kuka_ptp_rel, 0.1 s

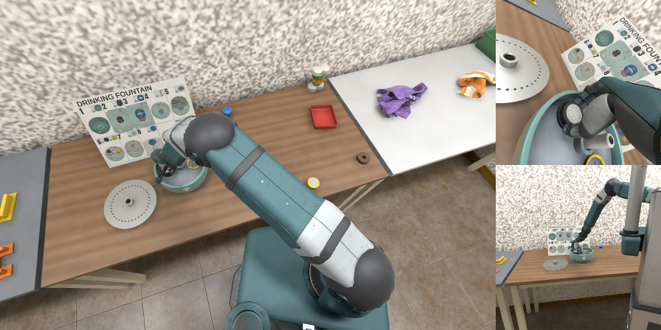R joints -59 67 82 -6 0, 385 571 83, 0 0 -100, 51 86 0, 44, tips 15 16 124, 21 75 126, 4 74 125. Torso joints 811. Base. Camera 4 183 923, 46 7 -88, 15 -99 0

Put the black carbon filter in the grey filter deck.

PTP_REL {A1 0.02, A2 -0.78, A3 0.60, A4 0.18, A5 -0.02}
GRIP(49.9)
SET_thumb({thumb_x -0.1, thumb_y -2.6, thumb_z 0.1})
SET_index({index_x 0.0, index_y 2.4, index_z 0.1})
SET_middle({middle_x 0.0, middle_y 2.3, middle_z 0.1})
